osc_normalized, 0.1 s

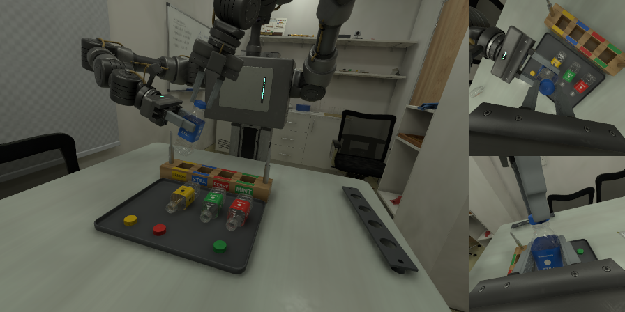R 542 -14 254, -5 94 -34, 100 5 -2, 46. L 542 3 316, -1 -34 -94, -40 86 -31, 29. Base. Camera 1042 237 370, -91 -25 -33, -30 95 9

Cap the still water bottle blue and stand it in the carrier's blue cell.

[0.000, 0.000, 0.000, 0.000, 0.000, 0.000, -0.28, 0.000, 0.000, 0.000, 0.000, 0.000, 0.000, 0.99, 0.000, 0.000, 0.000]
